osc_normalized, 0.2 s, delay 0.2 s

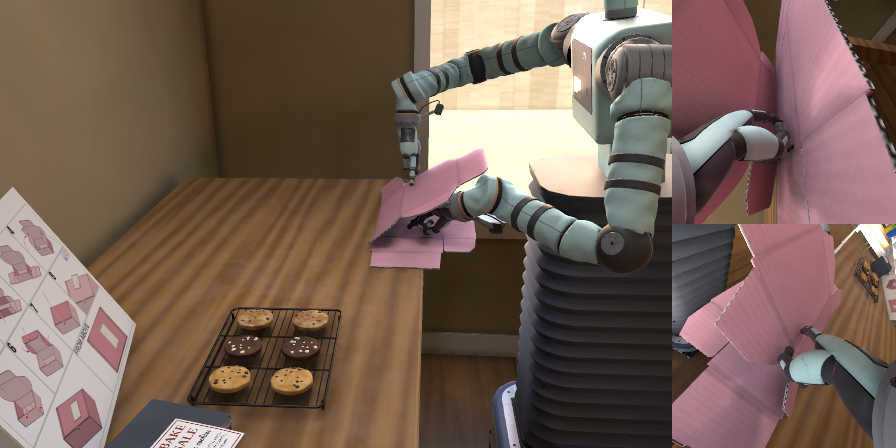R 454 -161 870, -2 -32 -95, 8 94 -32, 0, tips 28 66 79, 23 124 76, 4 33 53. L 432 111 801, 61 14 -78, -48 84 -23, 0, tips 28 -65 80, 23 -95 100, 4 -34 54. Base. Camera 423 1488 1378, 13 -92 -37, -99 -12 -3

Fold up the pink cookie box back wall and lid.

[0.122, -0.033, 0.051, 0.123, -0.003, 0.019, 0.99, 0.000, 0.000, 0.000, -0.021, -0.012, 0.029, 0.000, 0.000, 0.000, -0.001, 0.002, 0.001, 0.000, 0.000, 0.000, 1.00, 0.000, 0.000, 0.000, 0.000, 0.000, 0.000, 0.000, 0.000, 0.000, 0.000, 0.000, 0.000]
